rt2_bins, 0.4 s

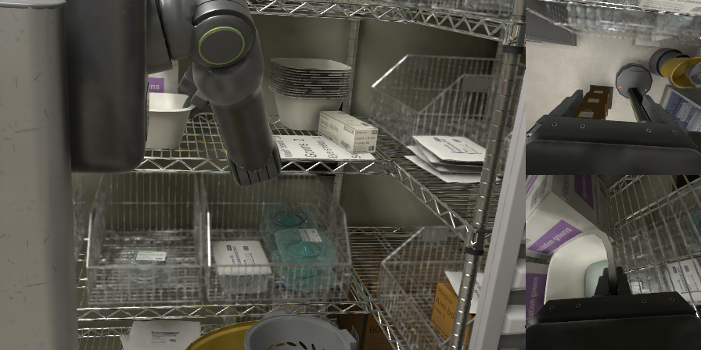R 684 -225 1086, 62 34 -70, -5 -88 -48, 11. L 311 320 1286, 0 0 -100, 0 -100 0, 110. Camera -743 -169 1408, 93 -16 -32, -15 -99 6

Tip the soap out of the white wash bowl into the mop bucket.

0 122 129 142 128 128 128 254 128 128 128 128 128 128 0
